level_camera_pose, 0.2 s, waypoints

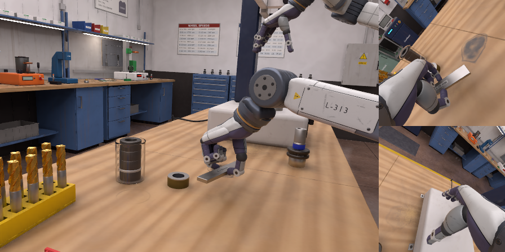R 265 -72 958, 0 100 0, -77 0 63, 96, tips 15 -12 123, 21 106 124, 4 106 125, -13 107 122, -28 104 102. L 82 224 588, -1 100 0, 76 0 -65, 11, tips 18 -28 107, 18 -64 108, 6 -45 63, -10 -43 56, -22 -42 51. Base. Camera 268, 1 20 98, 100 -5 0
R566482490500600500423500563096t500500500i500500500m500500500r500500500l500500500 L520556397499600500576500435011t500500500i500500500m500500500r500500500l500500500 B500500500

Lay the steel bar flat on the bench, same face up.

L533566398500600500572500431000t500492496i502509496m500501501r500501500
